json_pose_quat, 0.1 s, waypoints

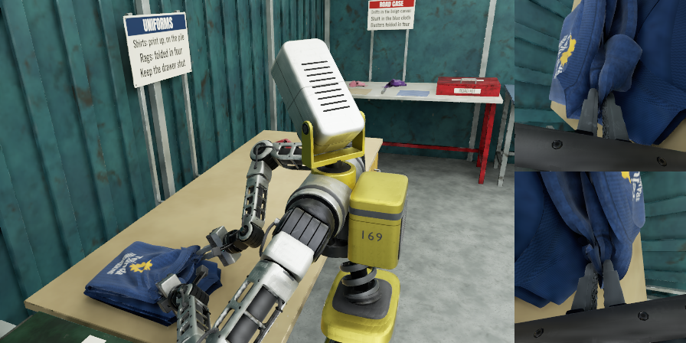R 472 -60 894, 86 -1 -51, 51 -1 86, 9. L 473 144 893, 77 -45 -45, -50 1 -86, 8. Base. Camera -169 885 1620, 39 -84 -37, -92 -40 -5
{"right": {"position": [0.472, -0.060, 0.894], "rotation": [0.352, 0.616, 0.611, 0.351], "gripper": 0.009}, "left": {"position": [0.473, 0.144, 0.893], "rotation": [0.203, -0.514, 0.680, -0.481], "gripper": 0.008}, "base": [0.000, 0.000, 0.000]}

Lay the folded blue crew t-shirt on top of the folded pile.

{"right": {"position": [0.474, -0.061, 0.898], "rotation": [0.352, 0.616, 0.612, 0.349], "gripper": 0.022}, "left": {"position": [0.474, 0.144, 0.897], "rotation": [0.201, -0.515, 0.681, -0.480], "gripper": 0.022}}
